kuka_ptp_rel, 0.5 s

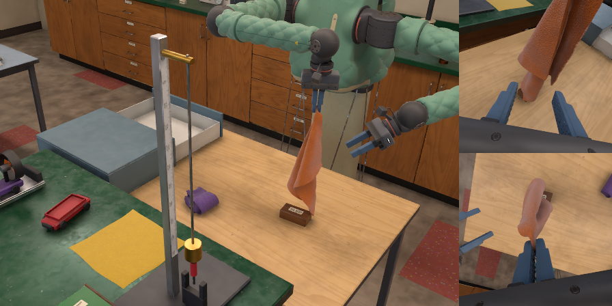R joints 97 -5 -85 76 95 -96 47, 721 336 410, 0 0 -100, 57 -82 0, 4. L joints 88 91 -99 120 115 -29 -37, 671 453 287, 56 -61 -56, -73 -68 0, 50. Torso joints 755. Base. Camera 1967 1015 1065, -66 -55 -51, -64 76 2

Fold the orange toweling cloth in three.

R: PTP_REL {A1 0.13, A2 -0.04, A3 0.11, A4 -0.11, A5 0.09, A6 -0.14, A7 -0.05}
R: GRIP(0.0)
L: PTP_REL {A1 -0.16, A2 0.06, A3 -0.08, A4 0.20, A5 0.55, A6 0.73, A7 -0.84}
SET_torso({t1 1.0})
